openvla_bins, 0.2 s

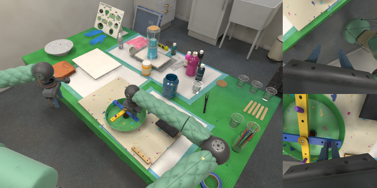R -48 136 1165, 1 69 72, 92 28 -28, 11. L -452 38 1000, 1 70 72, 0 72 -70, 57. Base. Camera 1061, 0 -69 -72

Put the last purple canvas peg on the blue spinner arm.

128 128 128 128 128 128 62 128 128 128 128 128 128 133 128 128 128
